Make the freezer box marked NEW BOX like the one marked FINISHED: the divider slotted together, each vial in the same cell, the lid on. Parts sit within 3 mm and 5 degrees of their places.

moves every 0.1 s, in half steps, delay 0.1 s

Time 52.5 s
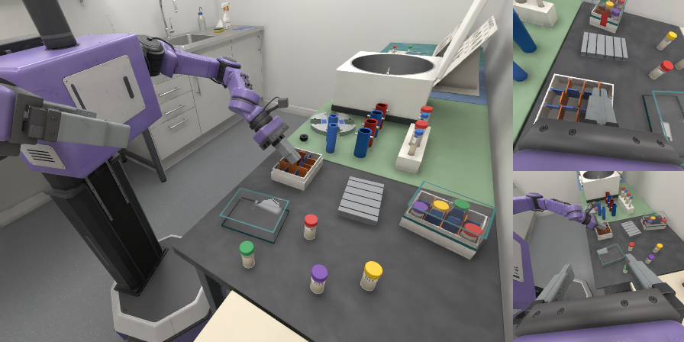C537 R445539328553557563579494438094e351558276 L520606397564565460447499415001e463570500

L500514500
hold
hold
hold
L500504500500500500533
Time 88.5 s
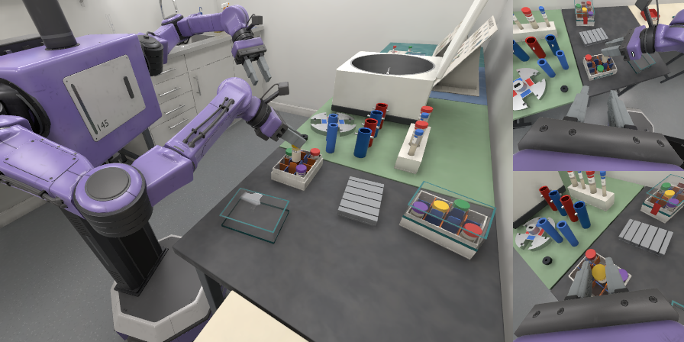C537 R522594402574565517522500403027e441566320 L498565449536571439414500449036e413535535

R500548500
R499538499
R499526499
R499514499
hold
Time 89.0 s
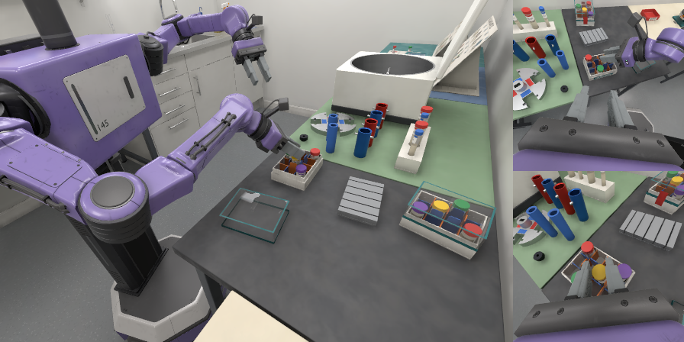C537 R522602402574565517523500403027e440570320 L498565449536571439414500449036e413535535

R500502500
hold
hold
R500502500
R500504500
R500506500501500501500
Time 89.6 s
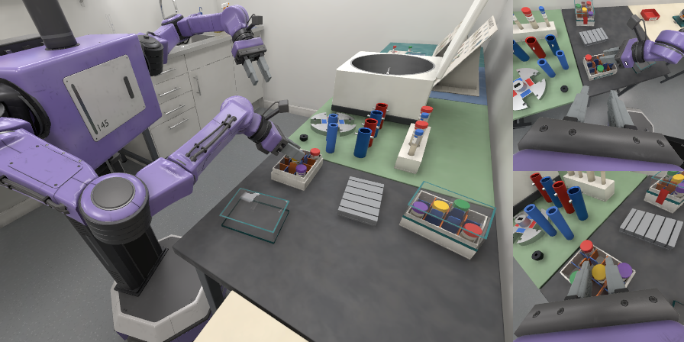C537 R522603402574565517522500403027e440570320 L498565449536571439414500449036e413535535

R500508500
R500510500
R499512499
R499512499
R500500500
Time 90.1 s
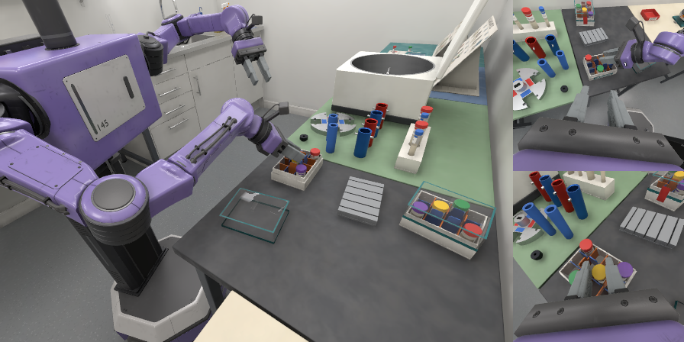C537 R522604402574565517522500403027e440571320 L497565449537571439414500449036e413535535

hold
hold
hold
hold
hold
hold
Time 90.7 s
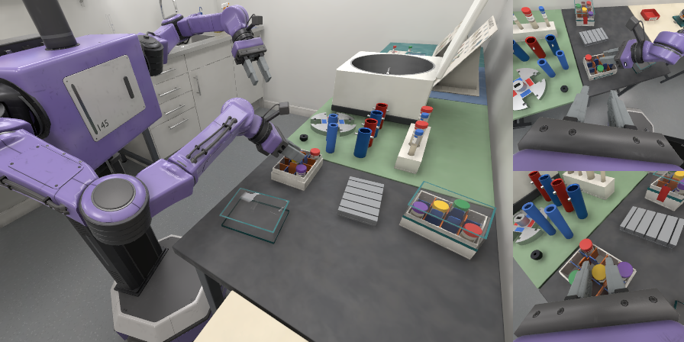C537 R522604402573566517522500403027e440570320 L498565449536571439414500449036e413536535

R499498499
R497496500501498499500
R497498500
R499502499
R500508500
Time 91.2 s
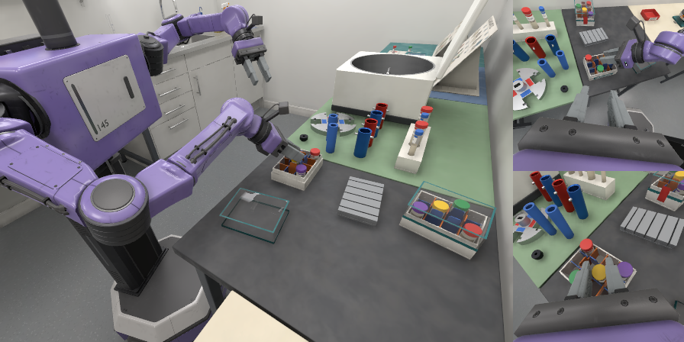C537 R522603402573565518523501403027e439571320 L498565449536571439414500449036e413536535

R501512499
R500510500
hold
hold
R499502499500500500510
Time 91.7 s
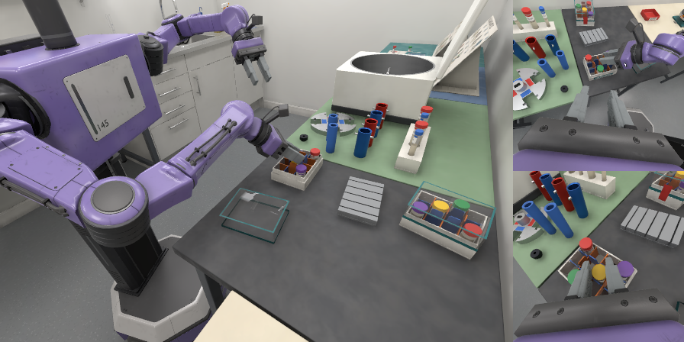C537 R522605402574565518523501403027e439571320 L498565449536571439414500449036e413535535

R500502500499500501509
hold
R497480497500502500500
R493456490500504500500
R477438464500514500500
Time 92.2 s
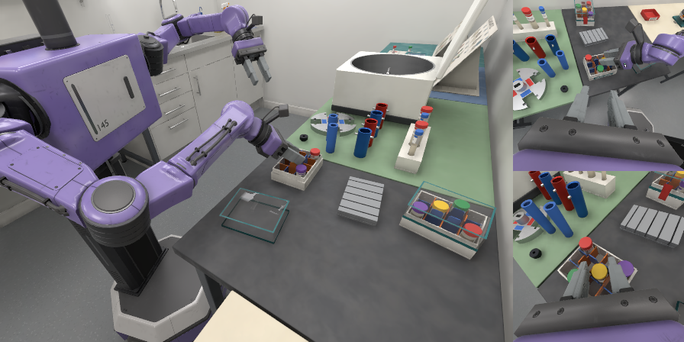C537 R522604402573566517523500403036e440570319 L498565449536571439414500449036e413536535

R460434434500526503500
R442450409501538504500
R431470392500546506500
R426488383500550506500e472472433
R423498380500552506500e469476435
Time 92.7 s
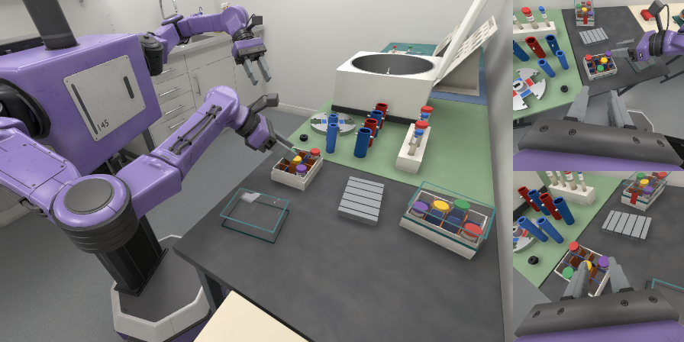C537 R513594388574567503503501400036e437563309 L498565449536571439414500449036e413536535

R422502379501552507500
R420504380501552507500
R423510386498548507500
R431520397498544507500
R449526425498534504500
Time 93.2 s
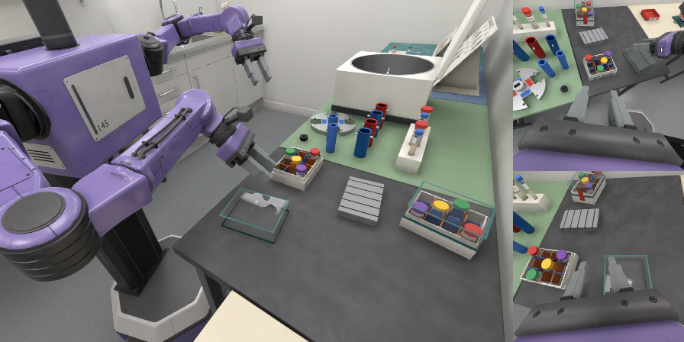C537 R498595365569569480471501404036e430558297 L498565449536571439414500449036e413536535

R469530452
R485528478
R495522491
R497514497
hold
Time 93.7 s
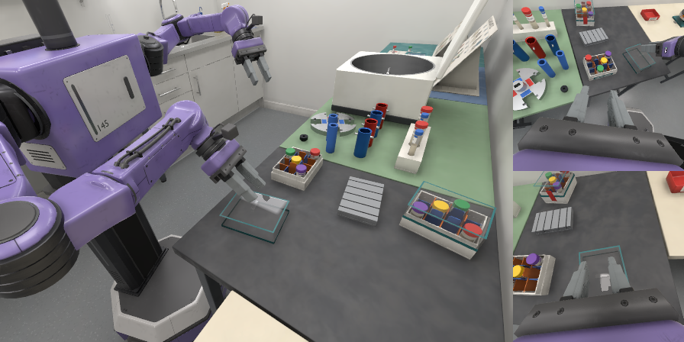C537 R493599358565570472460500408036e428558295 L498565449536571439414500449036e413536535

hold
hold
R500518500501500501508
R499534499
R499546499
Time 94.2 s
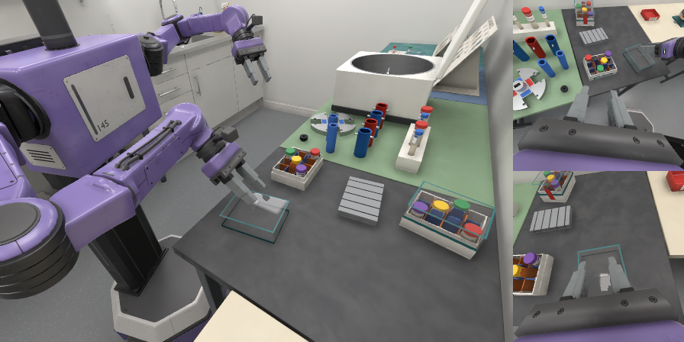C537 R493601357565571472460500408044e428560295 L498565449536571439414500449036e413536535

R499544499
R500532500
R500518500
hold
hold
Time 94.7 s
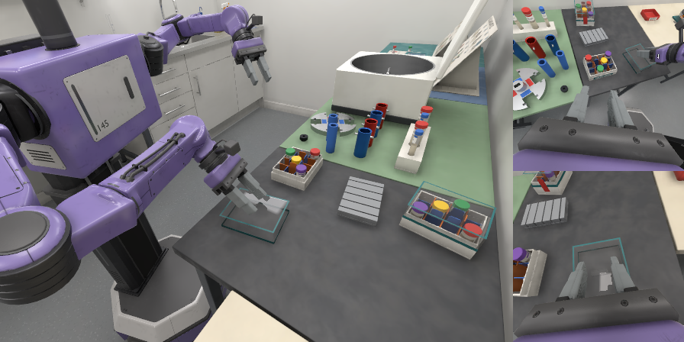C537 R493608357565571472460500408044e427563295 L498565449536571439414500449036e413536535

hold
hold
R500500500500500500460
R500500500500500500460
R500500500500502500469
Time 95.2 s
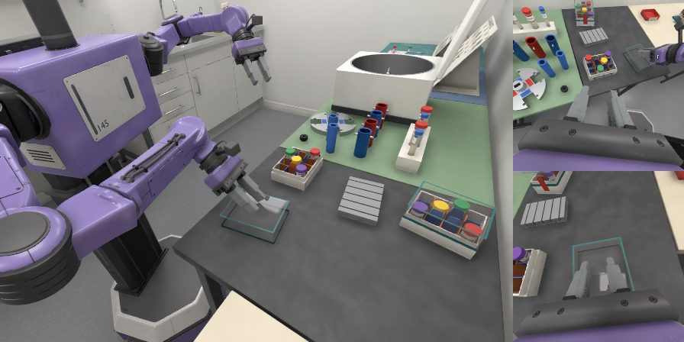C537 R493608357565571472460500408031e427563295 L498565449536571439414500449036e413536535

hold
R500486500e500500500
R500460500500500500500
R503424503500496500500
R505390509500492500500
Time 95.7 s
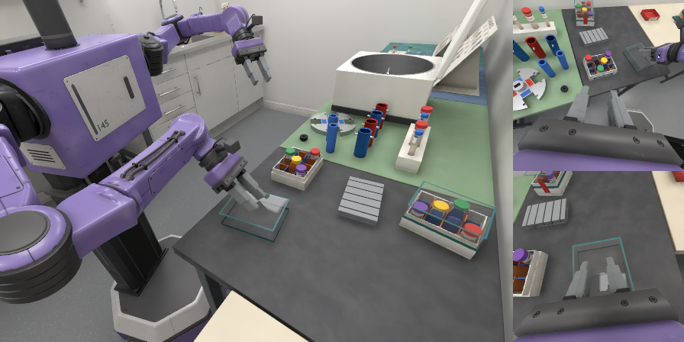C537 R493603357565571472460500409031e427561295 L498565449536571439414500449036e413536535

R514384520500482500500
R524400538500470500500
R534432551500458500500
R541462558500452500500
R542482562500448500500
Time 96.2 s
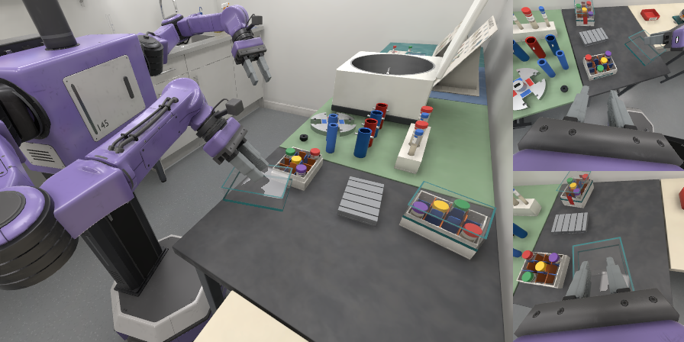C537 R498586364568571485478500402031e429555295 L498565449536571439414500449036e413536535

R543494564501448499500e502532511
R542498565501448499500e502534511
R540500564501448499500e505532517
R539500565501446499500
R539500562501446499500
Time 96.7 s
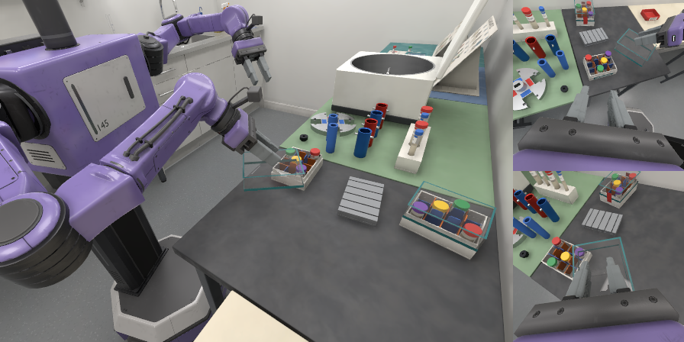C537 R506585377569571509513500401031e430560298 L498565449537571439414500449036e413535535

R538500563501448499500
R538500563501448499500
R538500563501448499500
R538500563501448499500
R536500562501448499500
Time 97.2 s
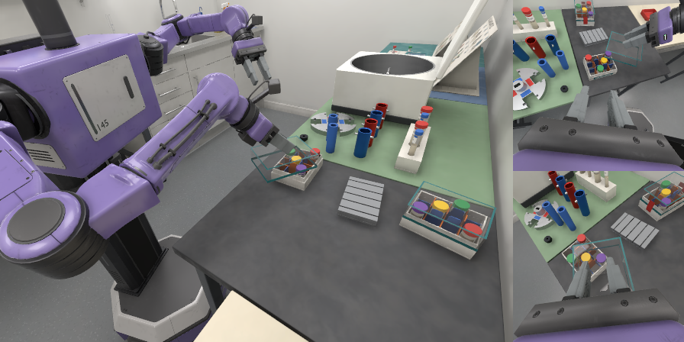C537 R514585390561571535549500413031e433562302 L498565449537571439414500449036e413535535

R536500562501448499500
R536500562501446499500
R535500560501446499500e530502552
R534506559500448497500e529504557
R531512556500452497500
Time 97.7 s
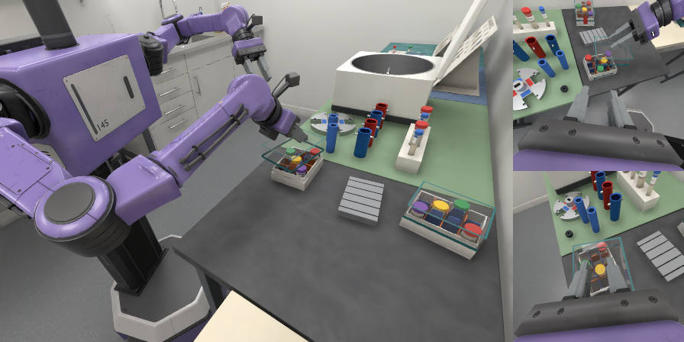C537 R520586401547571553574500433031e439562311 L498565449537571439414500449036e413535535

R523522545501462499500
R516528529500476500500
R508528514500488500500
R503524506
R500518500500498500500
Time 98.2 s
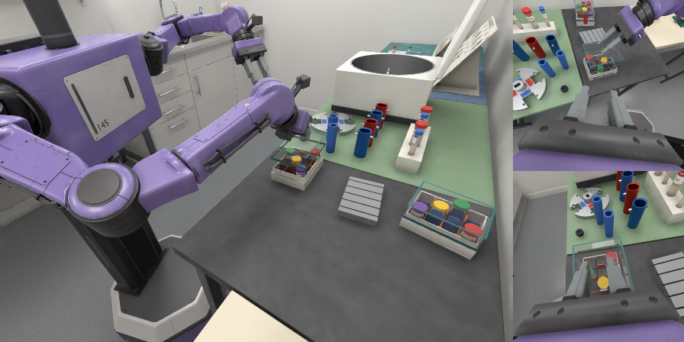C537 R524591407538571560585500447031e441564318 L498565449536571439414500449036e413535535

hold
R500504500
R500500500
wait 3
R499504501
R497508503500498500500
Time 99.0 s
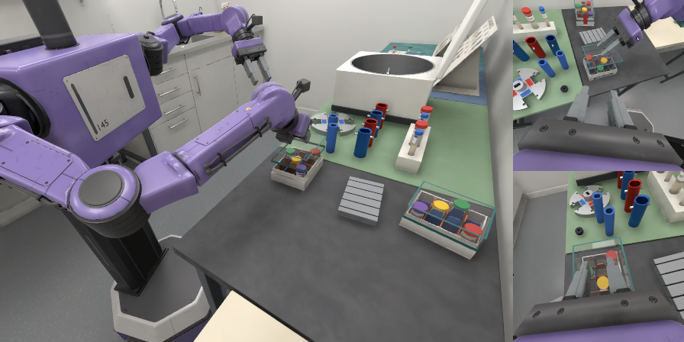C537 R524592407537571560585500447031e441564318 L498565449536571439414500449036e413535535

R497512503
R499514501
R500514500
R499516499
R499516499
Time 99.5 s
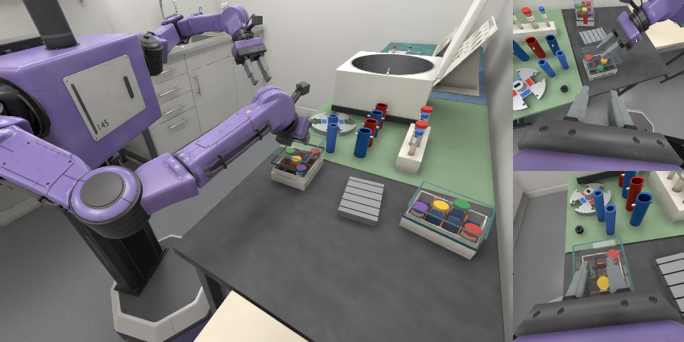C537 R523594407537571560585500448031e441566319 L498565449536571439414500449036e413535535

R499516499
R500516500
R500514500
R500514500
R500514500
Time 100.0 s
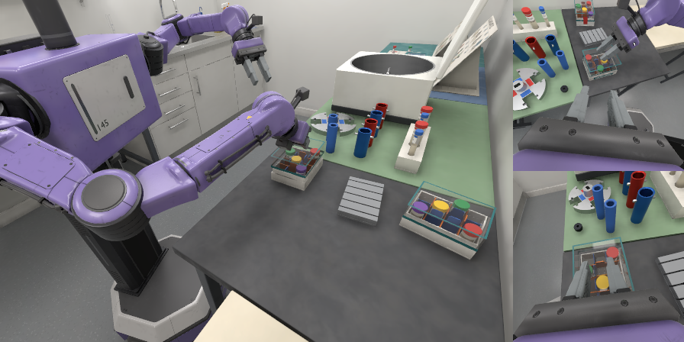C537 R523597407537571560585500448031e440567319 L498565449536571439414500449036e413535535

R500516500
R500516500
R500516500
R500514500
R499510499
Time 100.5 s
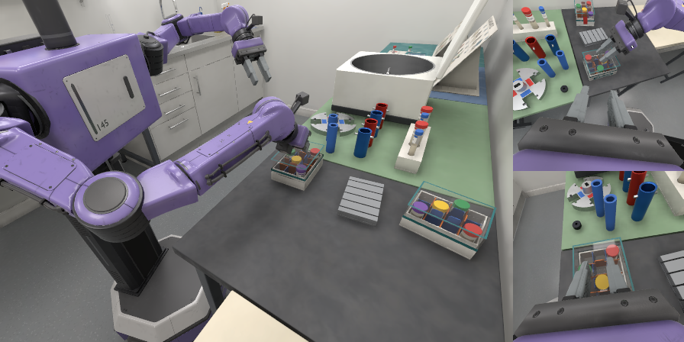C537 R523600407537571560585500448031e440568319 L498565449536571439414500449036e413535535

hold
hold
R500500500
hold
hold
R500500500500500500519
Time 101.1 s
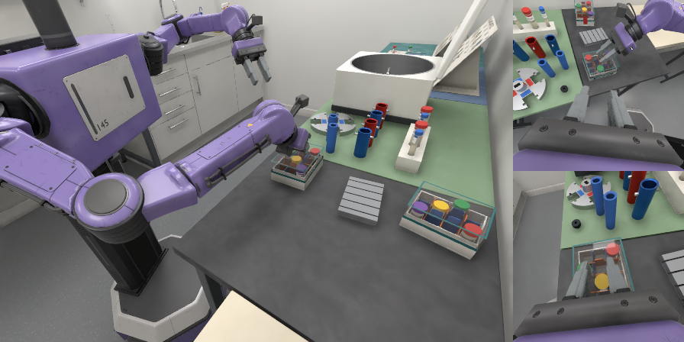C537 R523601407537571560585500448031e440569319 L498565449536571439414500449036e413535535

hold
hold
hold
R500496500
R499472499
R496444496
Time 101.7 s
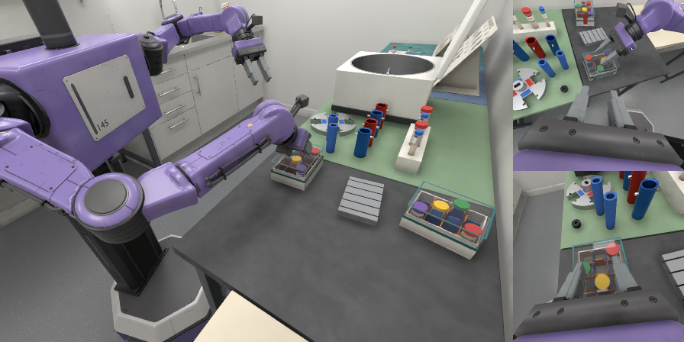C537 R523600407537571561585500448050e440568319 L498565449536571439414500449036e413535535

R488414481
R476398462
R465394442e485460440
R458400429e477462431
R457416431e474472437
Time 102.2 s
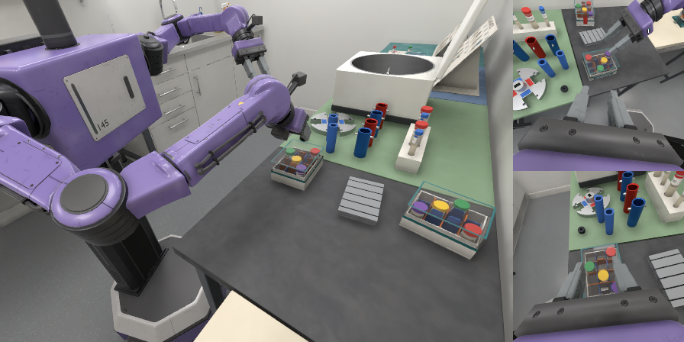C537 R519583400537571560585500448050e439561310 L498565449536571439414500449036e413535535

R464432441
R476456462
hold
hold
hold
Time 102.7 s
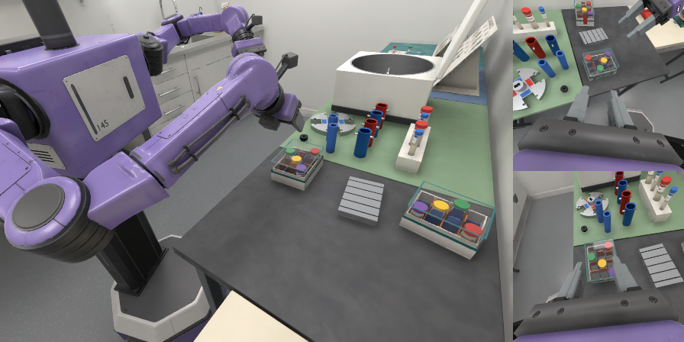C537 R514574392537571560585500448050e435558304 L498565449536571439414500449036e413536535

R499500499
hold
hold
hold
hold
hold
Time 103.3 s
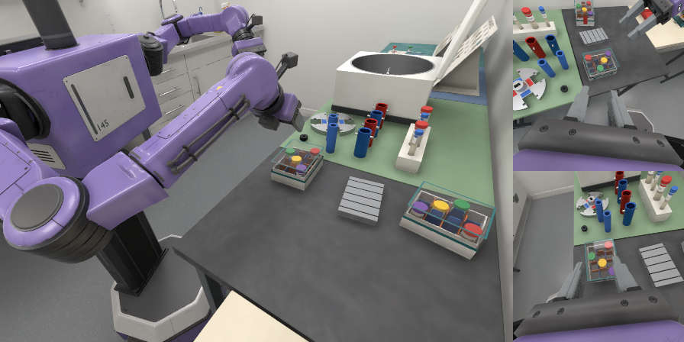C537 R514574392537571561585500448050e435558304 L498565449536571439414500449036e413536535

hold
hold
hold
hold
hold
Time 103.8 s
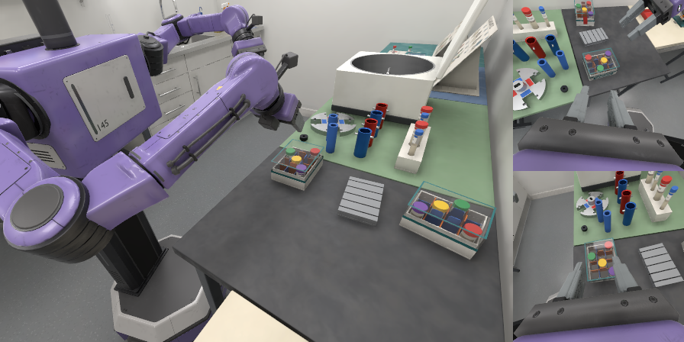C537 R514574392537571560585500448050e435558304 L498565449536571439414500449036e413536535

hold
hold
hold
hold
hold
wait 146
done
